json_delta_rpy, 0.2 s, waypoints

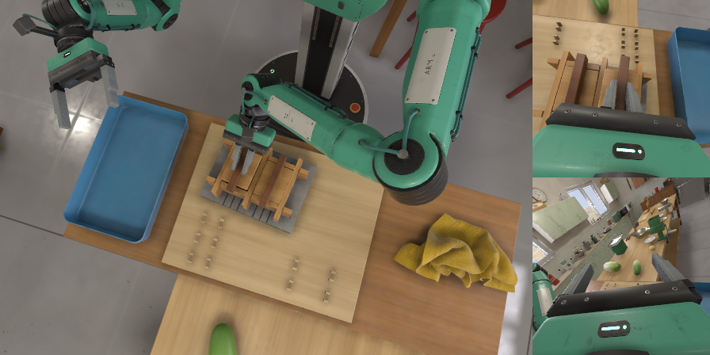R 605 -249 405, 76 65 -7, 58 -72 -38, 110. L 524 3 146, 69 3 -72, 5 -100 0, 17. Camera 700 180 1051, -19 -11 -97, -45 90 -2

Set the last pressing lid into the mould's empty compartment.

{"right": {"position": {"x": 0.0, "y": 0.1, "z": 0.0}, "rotation": {"roll": -0.1, "pitch": -0.1, "yaw": 0.0}}, "left": {"position": {"x": 0.8, "y": 0.7, "z": -6.0}, "rotation": {"roll": 0.0, "pitch": -0.1, "yaw": -0.1}, "grip": 0.00}}
